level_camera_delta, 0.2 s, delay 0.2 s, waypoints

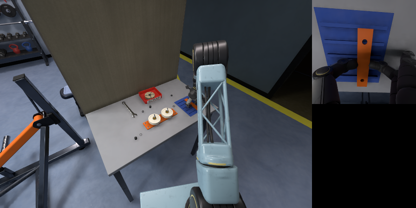R 311 782 812, 2 100 1, 82 -2 57, 26, tips 0 -27 157, 30 113 167, 0 22 160, -30 113 166. Camera 788, 0 69 73, 100 0 0

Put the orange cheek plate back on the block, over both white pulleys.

R500480500499498502485t500511496i500496503m500483491r500491506
